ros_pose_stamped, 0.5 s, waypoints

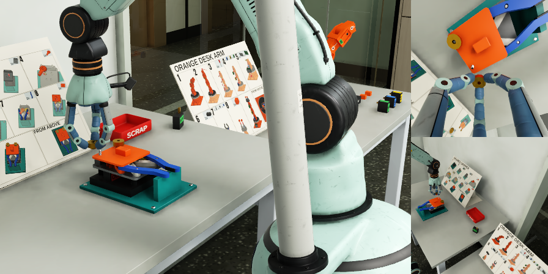R 441 71 961, 0 -1 -100, -50 87 -1, 19, tips 0 -18 147, 16 8 146, -15 8 146. Base. Camera -450 970 1443, 52 -78 -35, -83 -56 1
pose: {position: {x: 0.4414, y: 0.0710, z: 0.9609}, orientation: {x: 0.258, y: -0.966, z: 0.005, w: 0.001}}
gripper: {position: 0.0192}
thumb: {thumb_x: 0.0000, thumb_y: -0.0183, thumb_z: 0.1468}
index: {index_x: 0.0155, index_y: 0.0083, index_z: 0.1458}
middle: {middle_x: -0.0148, middle_y: 0.0083, middle_z: 0.1461}
base: {forward: 0.0000, left: 0.0000, turn_left: 0.000}

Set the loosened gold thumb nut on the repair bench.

pose: {position: {x: 0.4300, y: 0.1378, z: 0.9304}, orientation: {x: -0.260, y: -0.966, z: 0.003, w: -0.003}}
gripper: {position: 0.0041}
thumb: {thumb_x: 0.0000, thumb_y: -0.0007, thumb_z: 0.1383}
index: {index_x: -0.0010, index_y: -0.0037, index_z: 0.1354}
middle: {middle_x: 0.0023, middle_y: -0.0042, middle_z: 0.1356}
